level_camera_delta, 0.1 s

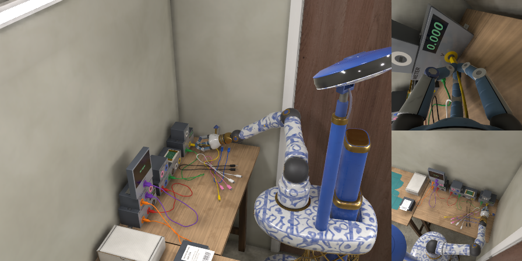R -46 1322 1915, -87 38 30, 36 92 -12, 0, tips 0 -5 146, 4 4 146, -6 4 147. Base. Camera 2189, -2 54 84, 100 4 0

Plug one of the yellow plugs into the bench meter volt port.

R487499504500500500556t500534472i461476455m540476455 B500500500
